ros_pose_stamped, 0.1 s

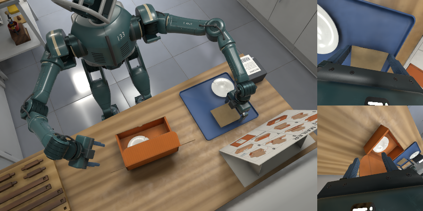R 572 -185 197, 0 42 -91, -80 55 26, 65. L 536 475 24, 0 -1 -100, 100 8 0, 109. Base. Camera 910 -34 1121, -44 14 -89, 36 93 -3
right_pose: {position: {x: 0.5716, y: -0.1847, z: 0.1974}, orientation: {x: -0.434, y: 0.875, z: 0.194, w: 0.097}}
right_gripper: {position: 0.0649}
left_pose: {position: {x: 0.5361, y: 0.4746, z: 0.0244}, orientation: {x: 0.679, y: 0.734, z: -0.005, w: 0.002}}
left_gripper: {position: 0.1094}
base: {forward: 0.0000, left: 0.0000, turn_left: 0.000}

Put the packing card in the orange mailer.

right_pose: {position: {x: 0.5718, y: -0.1847, z: 0.1974}, orientation: {x: -0.434, y: 0.875, z: 0.194, w: 0.097}}
left_pose: {position: {x: 0.5359, y: 0.4755, z: 0.0235}, orientation: {x: 0.679, y: 0.734, z: -0.005, w: 0.002}}
left_gripper: {position: 0.1074}
base: {forward: -0.0001, left: 0.0000, turn_left: 0.000}
